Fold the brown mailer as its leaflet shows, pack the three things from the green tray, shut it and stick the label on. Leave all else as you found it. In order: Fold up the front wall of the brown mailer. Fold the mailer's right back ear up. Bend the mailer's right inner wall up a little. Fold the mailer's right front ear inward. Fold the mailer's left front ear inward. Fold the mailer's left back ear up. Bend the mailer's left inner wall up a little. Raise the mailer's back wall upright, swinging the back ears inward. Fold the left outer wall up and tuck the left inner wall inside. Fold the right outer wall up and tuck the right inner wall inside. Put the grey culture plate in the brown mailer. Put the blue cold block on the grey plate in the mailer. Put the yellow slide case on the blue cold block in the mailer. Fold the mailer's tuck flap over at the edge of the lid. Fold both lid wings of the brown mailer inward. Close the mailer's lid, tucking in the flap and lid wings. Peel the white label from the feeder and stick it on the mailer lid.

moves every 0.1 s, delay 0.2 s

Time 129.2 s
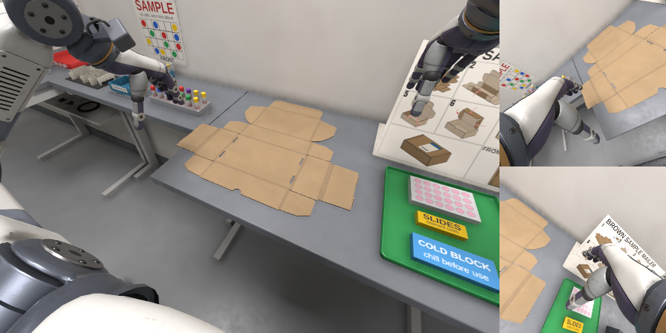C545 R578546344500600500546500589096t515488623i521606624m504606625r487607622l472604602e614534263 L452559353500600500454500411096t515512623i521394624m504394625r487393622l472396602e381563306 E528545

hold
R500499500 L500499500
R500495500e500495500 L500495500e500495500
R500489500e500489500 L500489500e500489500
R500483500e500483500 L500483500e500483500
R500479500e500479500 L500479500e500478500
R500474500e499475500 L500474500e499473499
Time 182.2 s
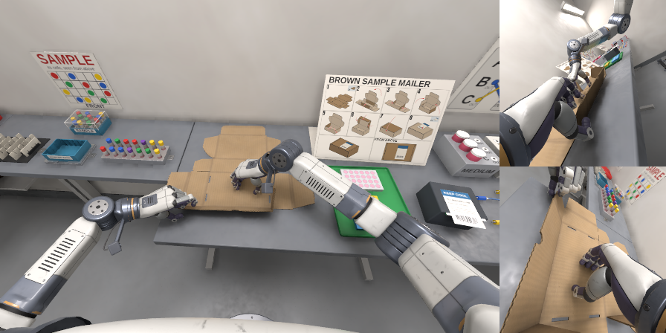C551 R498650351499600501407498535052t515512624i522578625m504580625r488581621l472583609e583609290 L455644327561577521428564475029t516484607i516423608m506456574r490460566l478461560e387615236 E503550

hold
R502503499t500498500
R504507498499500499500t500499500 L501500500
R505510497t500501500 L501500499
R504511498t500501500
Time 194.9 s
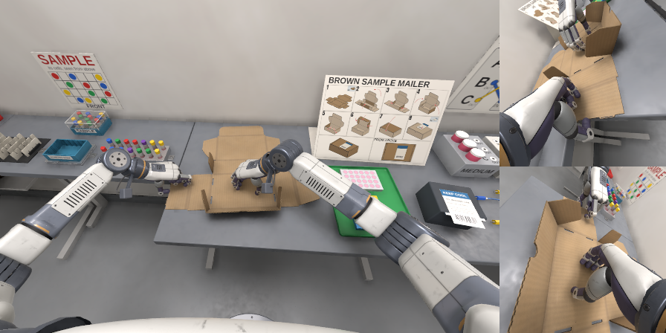C550 R498651351500600500406500535053t515512624i521581625m504580625r488581621l472583609e583609291 L438655354511599505407512466031t516485607i516422608m506456574r490460566l478461560e384603270 E503550

L507484502t500498499
Rt499505500m500499500 L509484502
L511485502t501497499
L514487502
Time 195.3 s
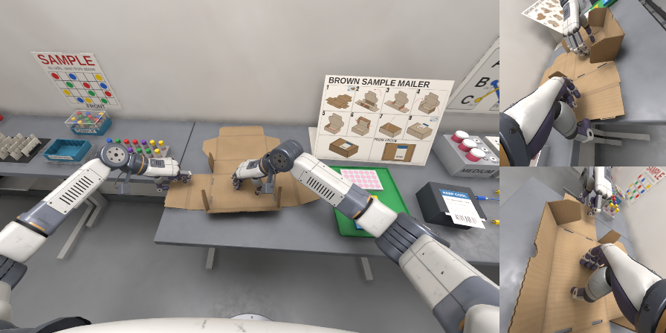C550 R499651351499600501407499535053t515512624i521581626m504580626r488581621l472583609e583609291 L439649354511599505407512466031t515486608i516422608m506456574r490460566l478461560e382601271 E503550

L515489502t501496499
Rt499505500i500500499 L517490503t501496498
Rt499506500 L517493502
Rm500499500 L514497502t501496498
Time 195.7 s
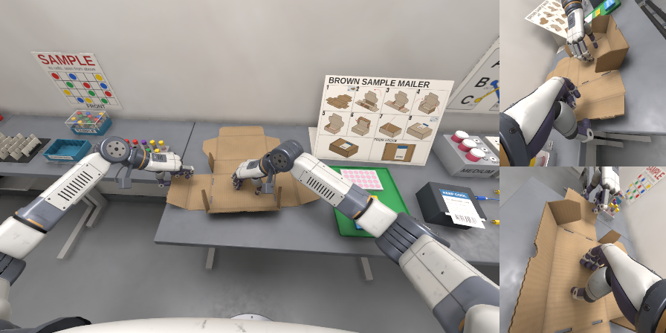C550 R499651351499600501407499536053t515513624i521581626m504580625r488581621l472583609e583609291 L443643354511599505407512466031t515485607i516422608m506456574r490460566l478461560e383600273 E503550

Rm500499500
Rm500499500
L502504502t501500500
Lt501501500
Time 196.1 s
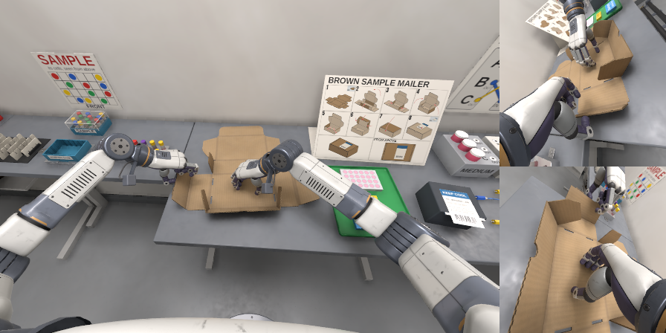C550 R498651351500600500406500535052t515513624i521581625m504581625r488581621l472583609e583609291 L446642354511599505407512466027t516481606i516422608m506456574r490460566l478461560e383600273 E503550

Lt501502501
Lt500502501
Ri500500501
Lt500501500
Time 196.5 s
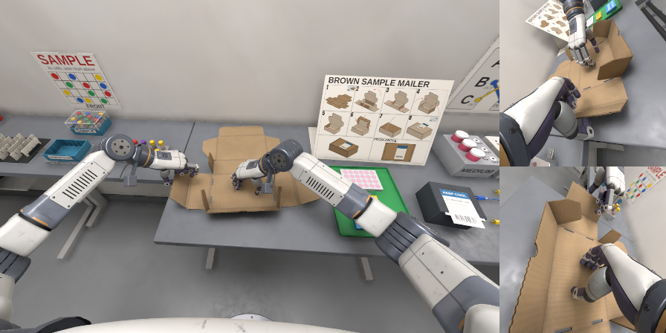C550 R498651351500600500406500535052t515513624i521581625m504581625r488581621l472583609e583609291 L446642354512599505407513466028t517483607i516422608m506456574r490460566l478461560e383601273 E503550

Ri500499501m500498501 Lt500501500
L499499502
L495490504
L494481510500502501500t500499500i500501500
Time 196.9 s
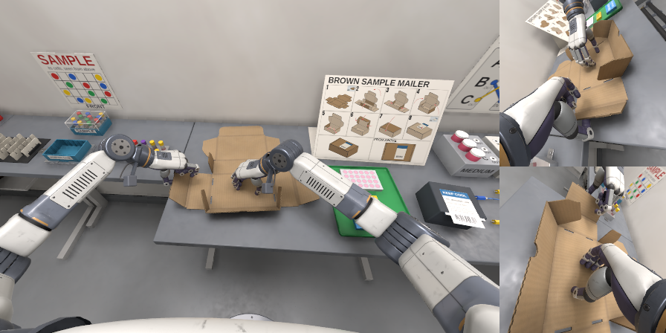C550 R498651351499600500406499535052t515513624i521580626m504580625r488581621l472583609e583609291 L446642354512599505407513466030t516484607i516422608m506456574r490460566l478461560e383601273 E503550

L507478525500506503500t500496499i500504499m500500498r500500499l501500499
L524481539501511505500t500493499i501506499m500500497r500500497l501500497
Rm501500500 L535489546501513507500t500490498i501509498m500500497
Ri500500499 L537497545502513507500t500501500i500500501m500500501r500500501l500500501
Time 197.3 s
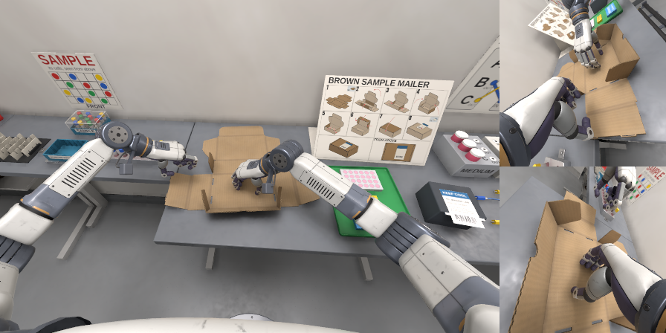C550 R499651351499600501407499536052t515513624i521580626m504580626r488581621l472583609e583609291 L449634362509599505404510473025t516481606i516426607m506456573r490460565l479461559e388599284 E503550

L537509540502512507500t500502500l500500502
Rt499505500 L533518534502511506500t501502501i500499501
L522522523t500499500i500504499
L510522512501503501500t501497500i501505500m500500501
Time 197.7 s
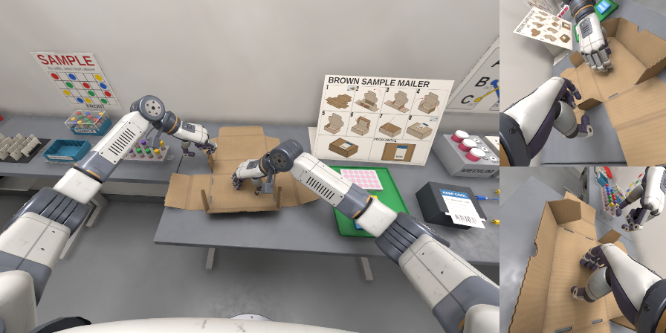C550 R499651351500600500407500536052t515513624i521580625m504580625r488581621l472583609e583609291 L462636377501600506401501490023t516480606i517427608m506456574r490460566l479461559e406596302 E503550

Rm499500500 L501523504t500497499i500503499
L499522501t501491498i501507498m500500498r500500498l500500498
L499515502t500499500i500502500m500500499r499500500l500500501
Ri500501501 Lt500495499i501506499m500500498r500500498l500500499
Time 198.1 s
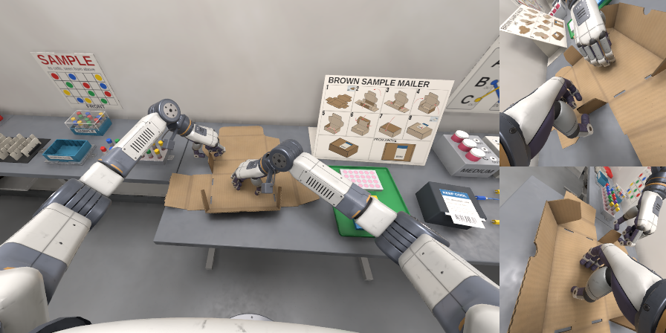C550 R499651351500600500407500536052t515514624i521580625m504580625r488581621l472583609e583609291 L465644380500600507400500493016t517475606i517432606m506456574r490460565l479461559e411598303 E503550

Rm500499501 Lt500502501i499497502m500500502r500500501l500500501
Lr500500501
hold
Li500498500
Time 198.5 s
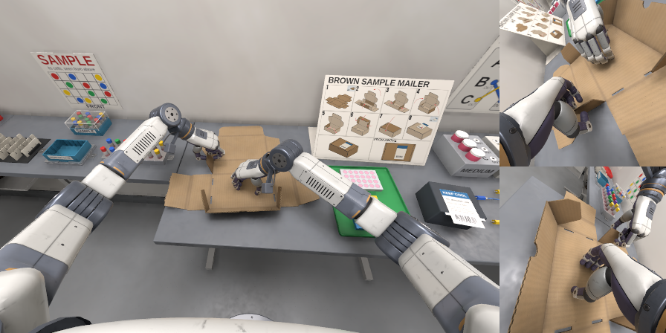C550 R498651351499600500406499535051t515514624i521580625m504580625r488581621l472583609e582609291 L465645380500600507400500493014t517473606i517433608m506457574r490460565l479461559e411599303 E503550

hold
Rt499504500i501502500 L499502502
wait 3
L500505503
Ri500502500m500500501 L500508503t500497499i500503499m500500499r500500499
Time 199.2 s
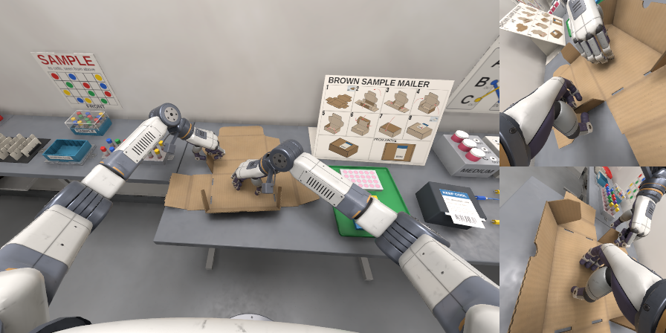C550 R498651351500600500407499536052t515514624i521580625m504580625r488581621l472583609e583609291 L464645380500600507400500493016t517474606i517431608m506456575r490460566l479461559e411599303 E503550

Lt500496500i500505500r500500501
Lt500496500
Lt500497501i500504501r500500501
Li500505500m500500501
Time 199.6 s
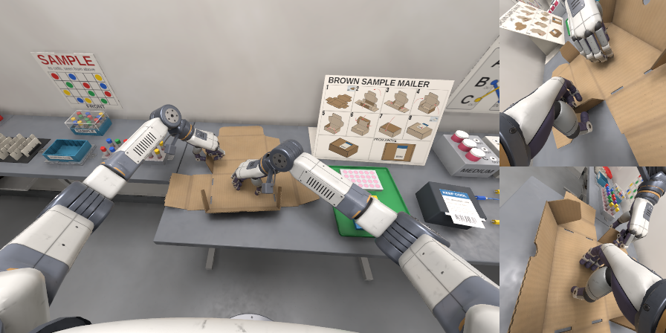C550 R498651351500600500407499535052t515514624i521581625m504580625r488581621l472583609e583609291 L464647380500600507400500493011t517472606i517435607m506457574r490460566l479461559e412599303 E503550

Lt500498500i500505500
Lt501498500i501505500
Rm499501500 Lt501497500i501505500
Ri499500500 Lt500497500i500505500
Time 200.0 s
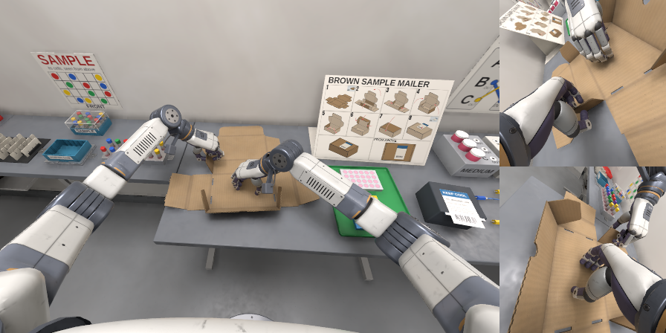C550 R498651351500600500407499535052t515513624i521581625m504580625r488581621l472583609e583609291 L464646380500600507400500493006t517469606i518440608m506457574r490460566l479461559e412599303 E503550

Rt498504500 Lt500497500i501505500
Lt500497500i501505500
Lt500497500i501505500
Lt500499498i500502498m500500499r500500499
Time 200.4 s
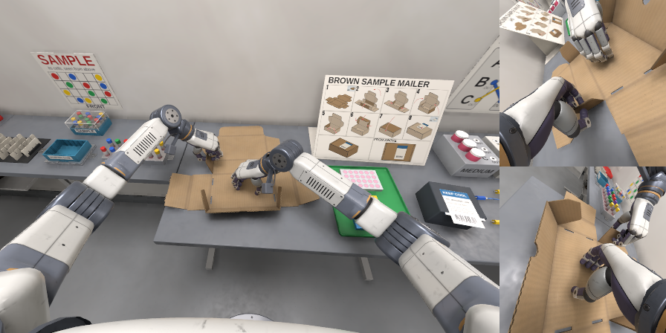C550 R498651351500600500406500535052t515514624i521581625m503580625r488581621l472583609e583609291 L464646380500600507400500493000t518466607i519445608m506457574r490460566l479461559e412599303 E503550

Rt499503500i500499500m501500500 Lt500496497i500503497m500500497r500500497l500500498
Lt501493495i501506494l501500497
Rm501501501 Li501506496m500500497r500500497
Rt499503501 L500501501t501491496i502508496m500500497r500500497l501499497
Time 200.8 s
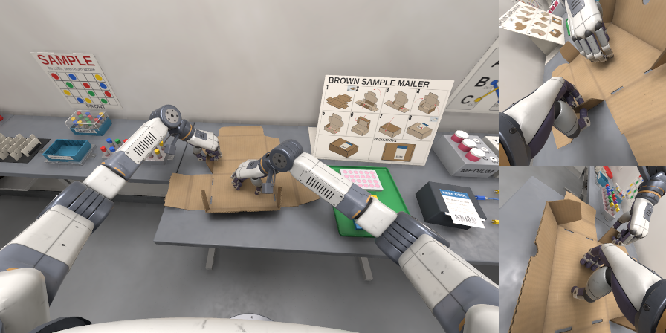C550 R498651351500600500406500535052t515514624i521581625m504580625r488581621l472583609e583609291 L464647380500600507400500493000t518465606i519448607m506456573r490460565l478461558e412599303 E503550

Rm500501501 L500499499m500500497r500500497
L500497496m500500497r500500497l500500498
L500494490m500500497r500500497l500500498
L500492485
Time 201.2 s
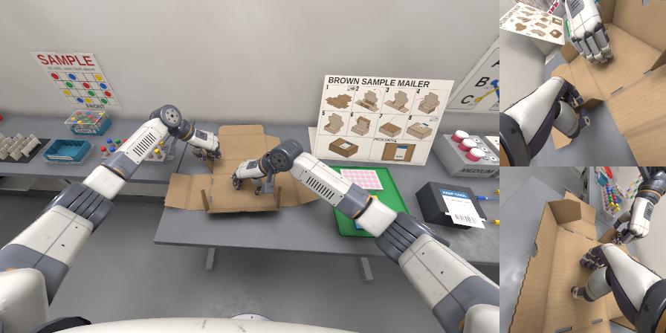C550 R498651351500600500407500535052t515514625i521580625m504580625r488581621l472583609e582609291 L465646379500600508400501493000t518464606i519449607m506456570r490460561l479460555e411599302 E503550

Rt499503500 L501494481m500500497r500499497l500499498e482502488
L503496479
L504499477t502490494m500500497l500499498
L505502476t503489494i501505497m500500497r500499499
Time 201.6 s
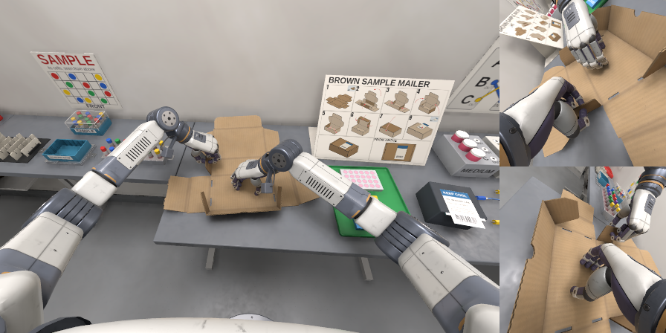C550 R498650350500600500406500535052t516513625i521580625m505580625r488581621l472583609e583609291 L465643372500600508400500493000t516465607i520451606m506455568r490460558l478459552e405600298 E503550

Rt497504499m499502501 L504507477500500500500i501504498m500500497l500499499
Ri501500500 L504510478502500500500r499499499
L503514479503500500500r499499499
Rm499501501 L503516482503500500500
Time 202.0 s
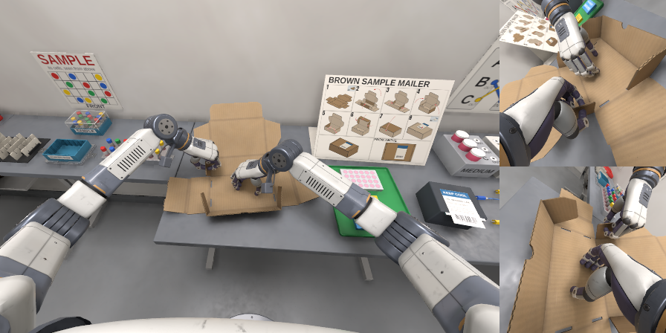C550 R498650351500600500406500535052t516513624i521580625m504580625r488581621l472583609e583609291 L466643364499599510400500492000t514466607i521452606m506452564r490459557l478458551e400602293 E503550

Rt496504500 L502514489t506488493r500498499
L502511495500500499500
Rm499501501 Li499502499
hold
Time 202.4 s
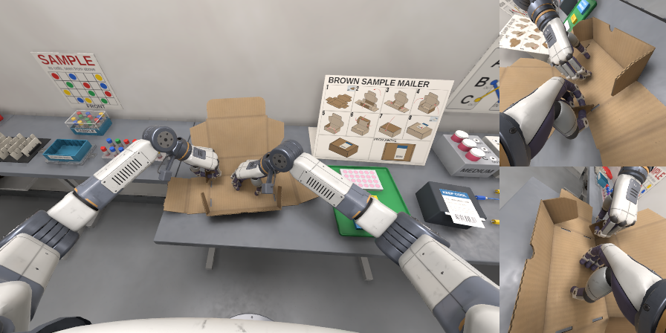C550 R498651351499600500406499535052t516513624i522580625m504581625r488581621l472583609e583609291 L466645360498599515400500493000t514466607i521452606m506452564r490457556l478458551e397604289 E503550

hold
Ri499499500m499501501 L500512497505498499500i500502499
L499515494512497500500
L498518492516496500500t506488493
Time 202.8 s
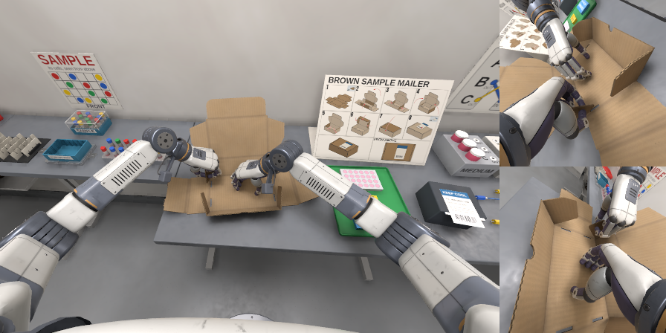C550 R498651351499600500406499535052t516513624i521580625m504581625r488581621l472583609e583609291 L466645360498598518400500492000t514466607i520452606m507452564r490457556l478458551e396604287 E503550

Ri500500501 L499519493516496500500
L499520493515497500500
L500521493515499500500t504489494i501504496
L500521494514500500500
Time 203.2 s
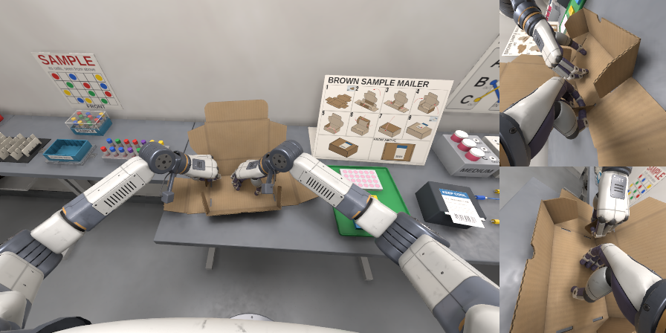C550 R498650351499600500406499535052t515514624i521580626m504581625r488581621l472583609e582609291 L465648358495591541401500488000t514466607i520452606m507452564r490456555l478458551e390607278 E503550

Rt497502501 L499520495513500500500
L499517498508500499500i500503498
Ri500500499m500500501
Lm500502499
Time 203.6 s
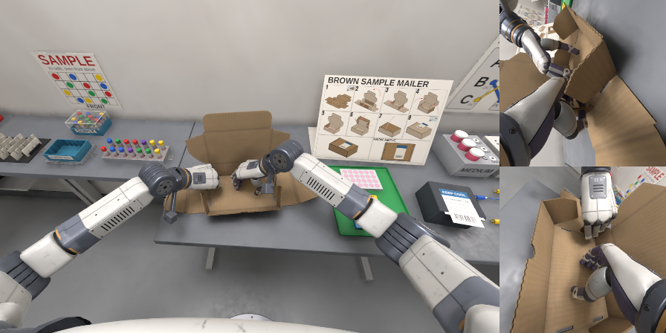C550 R498650351499600500407499535052t516514625i521580626m503581626r488581621l472583609e583609292 L466650356494581558401501488000t513466608i520453605m507453564r490456555l478458551e388609269 E503550

Rm500499500
hold
R506506501500496500500t497498500i500503501m500502500r500503500l500503500
R514490501500490500500i500503500m500503500
R517476499503487500500t497495499i500502500
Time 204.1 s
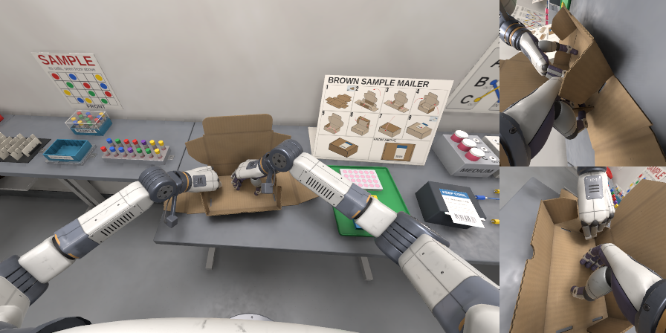C550 R498650351500600500406500535051t516514625i521580625m504581626r488581621l472583609e583609292 L466650356494580559401501488000t513466608i520453605m507453564r490456555l478458551e388610269 E503550

R514468497508488500500
R509473493512490500500t501499500i500499500m500499500r500499500l500499500 Lm500502499
R506477493516492500500t502500500
R505479492518494501500t502504500i500498500r500498500l500498500
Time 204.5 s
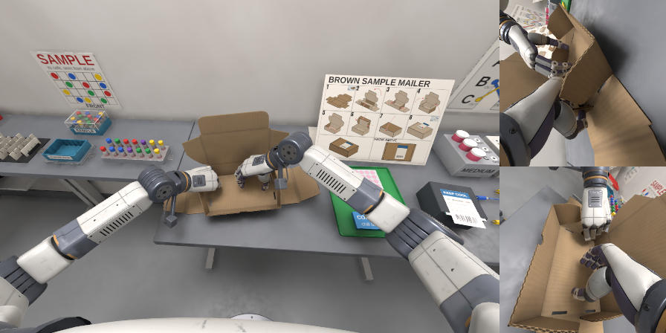C550 R504641349500600507402499520057t513511624i521583625m504584626r488584621l472586609e590605291 L466650356494581559401502488000t513466607i520452604m507453563r490456554l478458551e388609268 E503550

R505480491519495501500t502508499i500497500m500498499
R506482491518494500500t501502500i500498500r500498500l500498500 L500511501498500500500
R508485492518494500500t501506500i500496500m500496500
R512490493518494500500t500498500i500499500m500498500r500498500
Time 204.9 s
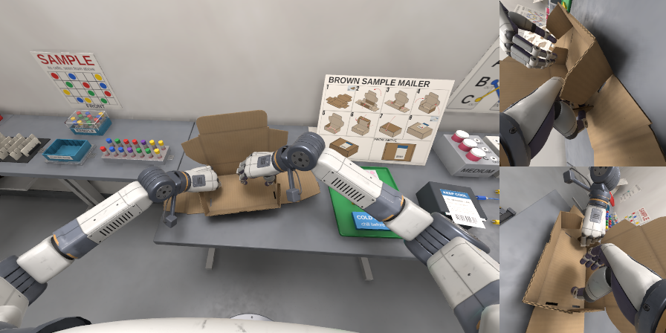C550 R506632346498595532401494511050t515516624i521580625m504582625r488582621l472584609e598604286 L466650356495581559401502488000t513466607i520452604m507453563r490456554l478458551e388609268 E503550

R516495494519494500500l500499500
R520498494519494500500t499498500m500499500r500498500l500499500
R522501494518494501500t500499500
R523503495518495501500t500503500i500498500r500498500l500498500
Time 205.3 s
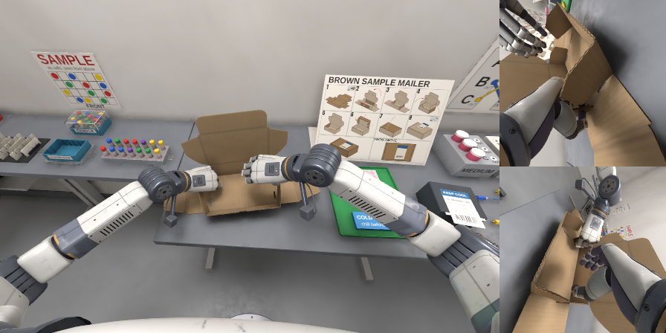C550 R511627343494584555400493501049t515515624i521579625m504579625r488580621l472582609e608604277 L466650356494581559401502488000t513466607i520452604m507453563r490456554l478458551e388609268 E503550

R522505496519495500500t500508500i500496500m500499500
R519510498516495500500t500502500i500499500
R515519501511496500500t500499500
R509530506506498500500i500501500
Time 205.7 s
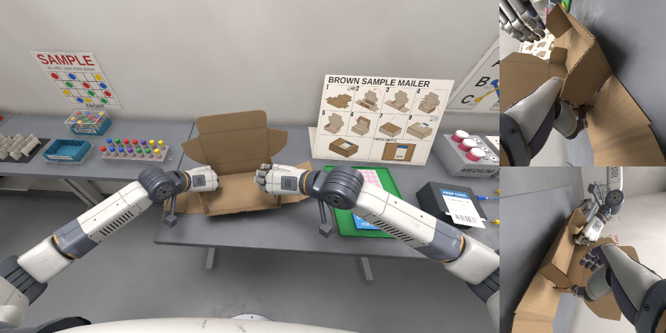C550 R520627341489567574401493492043t515519624i521576625m504578625r488578621l472580609e618602265 L465650356494581559401502488000t513466607i520452604m507453563r490456554l478458551e388609268 E503550

R503540510503499500500
R498538513t500502500i500499500r500498500l500498500
R498528515t500508500i500496500m500498500
R498517516t500502500i500499500m500499500r500496500l500496500
